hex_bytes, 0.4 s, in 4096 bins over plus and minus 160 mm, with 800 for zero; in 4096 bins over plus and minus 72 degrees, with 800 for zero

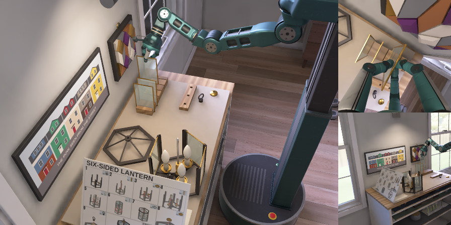R -142 1008 1374, -34 93 12, 29 -2 96, 0, tips 0 -10 153, 6 3 152, -6 4 151. Base. Camera 2116, -2 71 70, 100 3 0

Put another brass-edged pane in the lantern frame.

9996574147DD8257B7E98800800800800800800800800800800800800
